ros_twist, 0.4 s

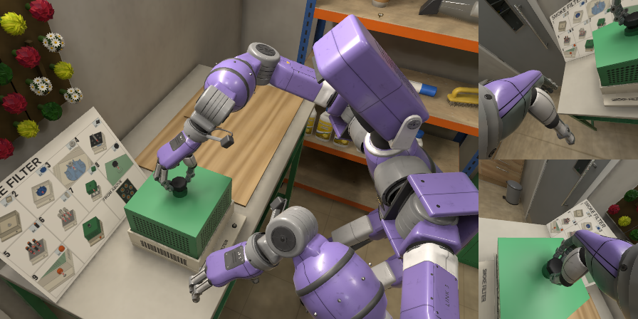R 597 -12 213, 0 -1 -100, 96 29 -1, 31, tips 14 24 124, 25 70 125, 6 70 125, -10 40 60. L 503 253 202, 0 0 -100, -100 0 0, 96, tips 15 12 123, 21 -106 124, 4 -106 125, -13 -107 122. Base. Camera 536 566 882, -11 -69 -72, -99 11 4

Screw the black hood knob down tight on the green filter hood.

right_twist: {linear: {x: 0.002, y: -0.001, z: 0.000}, angular: {x: 0.01, y: -0.02, z: -2.22}}
right_gripper: {position: 0.017}
right_thumb: {thumb_x: 0.003, thumb_y: 0.000, thumb_z: 0.000}
right_index: {index_x: -0.001, index_y: -0.002, index_z: 0.000}
right_middle: {middle_x: 0.000, middle_y: 0.000, middle_z: 0.000}
right_ring: {ring_x: 0.000, ring_y: 0.005, ring_z: -0.011}
left_twist: {linear: {x: 0.000, y: 0.000, z: 0.000}, angular: {x: 0.00, y: 0.00, z: 0.00}}
left_gripper: {position: 0.096}
left_thumb: {thumb_x: 0.000, thumb_y: 0.000, thumb_z: 0.000}
left_index: {index_x: 0.000, index_y: 0.000, index_z: 0.000}
left_middle: {middle_x: 0.000, middle_y: 0.000, middle_z: 0.000}
left_ring: {ring_x: 0.000, ring_y: 0.000, ring_z: 0.000}
cmd_vel: {linear: {x: 0.000, y: 0.000}, angular: {z: 0.000}}
